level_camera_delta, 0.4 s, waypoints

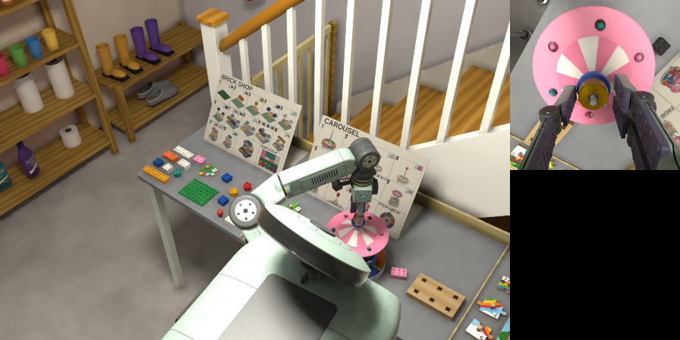R 240 1224 1119, 0 100 0, 5 0 100, 42. Base. Camera 1448, -4 67 74, 100 6 0

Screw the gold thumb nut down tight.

R500500500500500500480 B500500500
